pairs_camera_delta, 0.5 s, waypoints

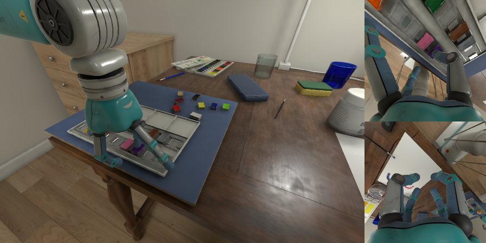R 362 41 41, 0 80 60, -87 -30 38, 34, tips 0 -24 123, 24 0 123, 0 24 123, -24 0 123. L -107 57 303, 1 80 60, 45 -54 71, 37, tips 0 27 125, 96 0 109, 0 -23 123, -96 0 109. Base. Head 29 37. Camera 266, 0 -80 -60

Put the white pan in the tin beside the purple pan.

R: position x=+0 y=+0 z=+0 thumb thumb_x=+0 thumb_y=+0 thumb_z=+0 index index_x=+0 index_y=+0 index_z=+0 middle middle_x=+0 middle_y=+0 middle_z=+0 ring ring_x=+0 ring_y=+0 ring_z=+0 | L: position x=+37 y=-38 z=+21 rotation rx=-0.1 ry=+20.6 rz=+15.7 grip=-3 thumb thumb_x=+0 thumb_y=-2 thumb_z=-2 index index_x=+0 index_y=+0 index_z=+0 middle middle_x=+0 middle_y=+0 middle_z=+0 ring ring_x=+0 ring_y=+0 ring_z=+1 | base forward=+0 left=+0 turn_left=+0.0 | head pan=+0.2 tilt=-0.1
